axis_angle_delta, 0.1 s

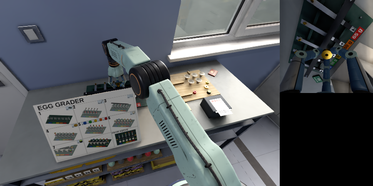R 666 167 115, -1 -1 -100, -100 10 1, 23, tips 0 -19 146, 18 10 146, -16 10 145. Base. Head -15 48. Camera 46 190 704, 65 -17 -74, -26 -97 0

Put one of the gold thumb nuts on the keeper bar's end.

position: 0.1 0.7 0.0; rotation: -0.04 0.00 1.00 2.2; gripper: 0.8; thumb: 0.0 1.3 -0.6; index: -1.7 -1.0 -0.9; middle: 1.5 -0.7 -0.8
base: 0.0 0.0 0.0
